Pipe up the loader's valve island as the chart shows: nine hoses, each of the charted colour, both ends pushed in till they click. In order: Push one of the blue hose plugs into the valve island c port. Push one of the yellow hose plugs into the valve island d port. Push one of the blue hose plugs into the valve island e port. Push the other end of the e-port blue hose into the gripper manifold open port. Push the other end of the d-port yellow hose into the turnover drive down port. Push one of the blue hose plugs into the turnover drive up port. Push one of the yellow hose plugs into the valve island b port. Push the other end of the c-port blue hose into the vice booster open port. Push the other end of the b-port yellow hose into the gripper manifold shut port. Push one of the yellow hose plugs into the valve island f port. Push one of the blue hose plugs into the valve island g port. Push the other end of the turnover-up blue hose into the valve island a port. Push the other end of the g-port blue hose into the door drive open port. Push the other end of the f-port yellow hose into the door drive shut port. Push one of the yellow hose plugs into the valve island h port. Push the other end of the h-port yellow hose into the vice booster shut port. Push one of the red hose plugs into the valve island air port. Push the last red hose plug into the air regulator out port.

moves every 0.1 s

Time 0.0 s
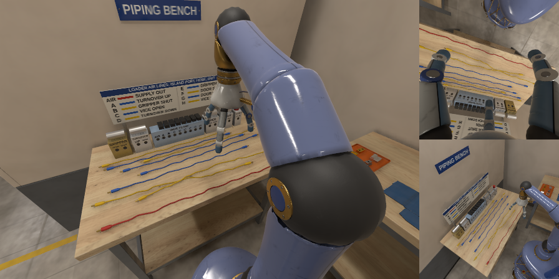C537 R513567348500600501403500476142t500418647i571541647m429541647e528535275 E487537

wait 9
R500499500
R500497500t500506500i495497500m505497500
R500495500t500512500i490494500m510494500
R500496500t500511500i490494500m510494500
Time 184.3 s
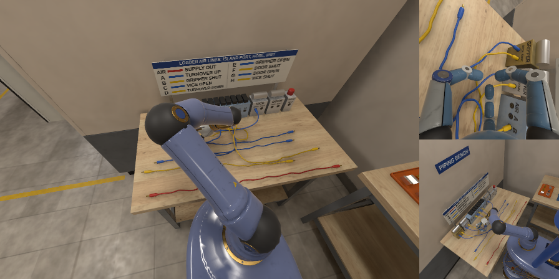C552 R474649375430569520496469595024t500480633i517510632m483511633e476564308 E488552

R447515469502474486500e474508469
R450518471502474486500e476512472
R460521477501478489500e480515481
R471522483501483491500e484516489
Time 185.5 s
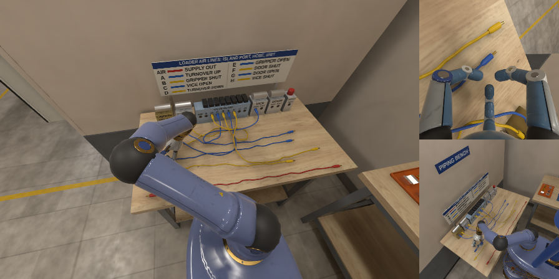C552 R442666355447584491444473579024t500480633i517510632m483511633e461573291 E488552

R481530487500496501500e488520497
R491519494
hold
R500500500
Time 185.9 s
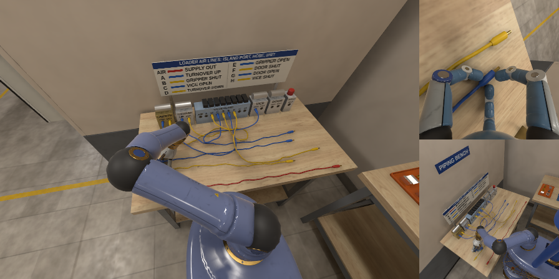C552 R437674351446584489442473576024t500480633i517510632m483511633e458579291 E488552

hold
hold
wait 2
R501499500
hold
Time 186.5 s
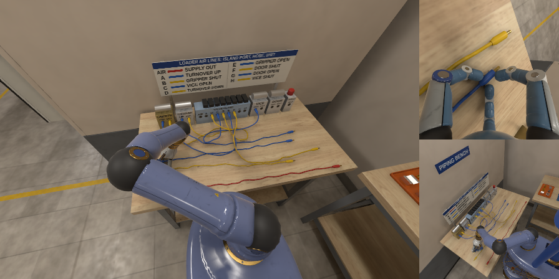C552 R437674352446584489442473576024t500480633i517510632m483511633e458579291 E488552

hold
hold
R499503499
R498505499500499500500t500503500i498499501m503498500
R498504499t500505500i496498501m505497500
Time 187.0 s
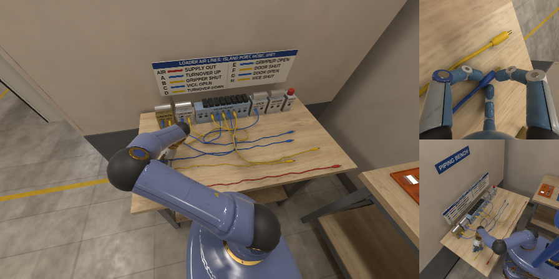C552 R437675351446584489441473576023t500480633i517510632m484510633e457579291 E488552

Rt500505500
Rt500504500i495497500m504496500
Rt500504500i499500500m504496500
Rt500502498i495497497m505497496
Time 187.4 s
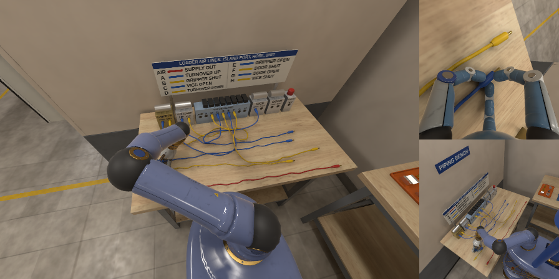C552 R437675351446584489441472576015t500485633i515509633m488508634e457579291 E488552

R500502500
R500496500499500503500m504497496
R500489500498500507500m503497497
R501482501498500511500t500503498
